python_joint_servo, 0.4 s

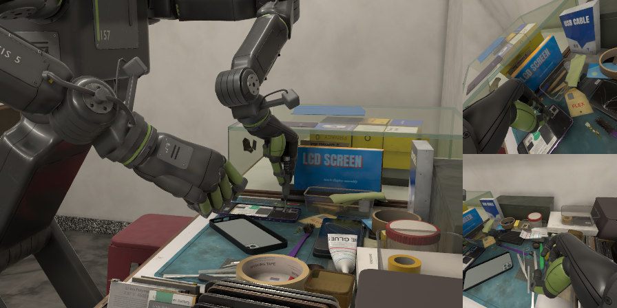R joints 106 86 -146 124 32 -6 91, 370 -243 135, 0 65 -76, 100 0 0, 16, tips 17 25 107, 17 69 108, 6 44 74, -10 40 66, -21 39 59. L joints 90 7 -124 104 -111 95 -8, 408 92 85, 9 2 -100, -37 -93 -5, 1, tips 17 -34 124, 16 -56 126, 6 -45 62, -10 -44 55, -20 -38 54. Torso joints 449. Base. Camera 609 -901 349, -29 93 -21, 95 30 -1
right.servo_j([1.858, 1.496, -2.548, 2.160, 0.559, -0.102, 1.590])
right.gripper.move(0.016)
right.move_thumb(0.017, 0.025, 0.107)
right.move_index(0.017, 0.069, 0.108)
right.move_middle(0.006, 0.044, 0.074)
right.move_ring(-0.010, 0.040, 0.066)
right.move_little(-0.021, 0.039, 0.059)
left.servo_j([1.570, 0.129, -2.169, 1.817, -1.940, 1.665, -0.138])
left.gripper.move(0.001)
left.move_thumb(0.017, -0.034, 0.124)
left.move_index(0.016, -0.056, 0.126)
left.move_middle(0.006, -0.045, 0.062)
left.move_ring(-0.010, -0.044, 0.055)
left.move_little(-0.020, -0.038, 0.054)
torso.move(0.449)
base.move(0.000, 0.000, 0.000)

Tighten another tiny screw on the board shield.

right.servo_j([1.841, 1.494, -2.533, 2.157, 0.545, -0.100, 1.602])
right.move_middle(0.006, 0.044, 0.073)
right.move_little(-0.021, 0.040, 0.059)
left.servo_j([1.551, 0.226, -2.188, 1.969, -2.224, 1.623, -0.356])
left.gripper.move(0.000)
left.move_thumb(0.018, -0.052, 0.118)
left.move_index(0.020, -0.036, 0.118)
left.move_little(-0.020, -0.038, 0.055)
